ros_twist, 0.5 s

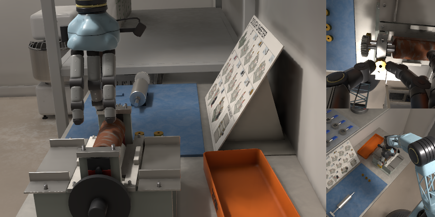R 646 -190 194, 0 0 -100, 11 -99 0, 17, tips 0 -21 175, 30 98 175, 0 19 178, -30 95 176. Camera 892 -1083 503, -12 93 -35, 99 12 -4

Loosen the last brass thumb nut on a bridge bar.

twist: {linear: {x: -0.001, y: -0.001, z: 0.000}, angular: {x: -0.01, y: 0.00, z: 1.79}}
gripper: {position: 0.002}
thumb: {thumb_x: 0.000, thumb_y: 0.000, thumb_z: 0.000}
index: {index_x: 0.000, index_y: -0.002, index_z: 0.002}
middle: {middle_x: 0.000, middle_y: 0.000, middle_z: 0.000}
ring: {ring_x: 0.000, ring_y: 0.000, ring_z: 0.000}
